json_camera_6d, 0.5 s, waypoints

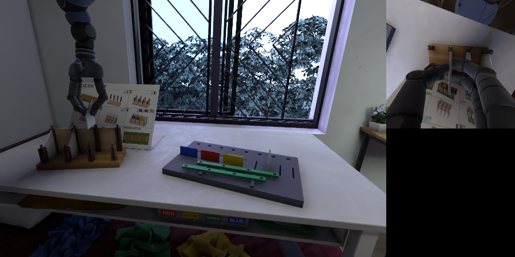R -371 -65 727, -1 99 16, -100 1 -10, 0, tips 0 -13 177, 15 11 177, -15 10 178. Base. Camera 367, 1 -95 -31
{"arm": {"position": [-0.371, -0.065, 0.727], "rotation": [0.098, 0.155, -0.983, -0.995, 0.008, -0.098], "gripper": 0.000, "thumb": [0.000, -0.013, 0.177], "index": [0.015, 0.011, 0.177], "middle": [-0.015, 0.010, 0.178]}, "base": [0.000, 0.000, 0.000]}

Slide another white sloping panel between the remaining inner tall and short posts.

{"arm": {"position": [-0.372, -0.054, 0.732], "rotation": [0.098, 0.155, -0.983, -0.995, 0.008, -0.098], "gripper": 0.000, "thumb": [0.000, -0.008, 0.175], "index": [0.015, 0.007, 0.176], "middle": [-0.015, 0.007, 0.177]}, "base": [0.000, 0.000, 0.000]}
